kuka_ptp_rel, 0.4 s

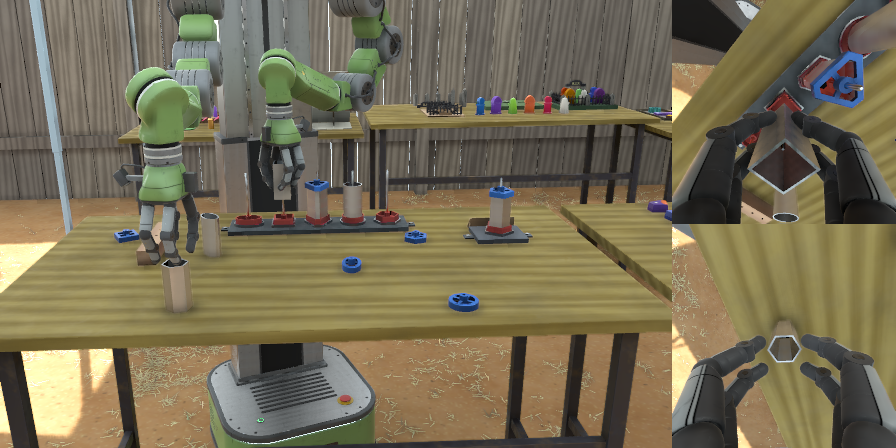R joints 18 27 35 40 135 127 -30, 604 -366 107, 0 0 -100, -84 54 0, 38, tips 18 -27 146, 18 27 147, -18 27 146, -18 -27 147. L joints -56 -40 77 74 57 -144 -41, 260 -70 112, 0 0 -100, 90 43 0, 14, tips 19 15 146, 18 -16 146, -18 -15 146, -18 15 146. Torso joints 782. Base. Camera 1653 -477 478, -89 34 -31, 37 93 -2

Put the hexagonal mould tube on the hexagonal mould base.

R: PTP_REL {A1 -0.15, A2 0.55, A3 -2.94, A4 0.22, A5 2.14, A6 -3.49, A7 2.28}
R: GRIP(38.7)
L: PTP_REL {A1 0.08, A2 2.72, A3 -7.65, A4 1.36, A5 -5.17, A6 6.99, A7 -5.23}
L: GRIP(0.0)
L: SET_index({index_x 1.0, index_y 0.0, index_z 0.0})
L: SET_ring({ring_x 1.0, ring_y 0.0, ring_z 0.0})
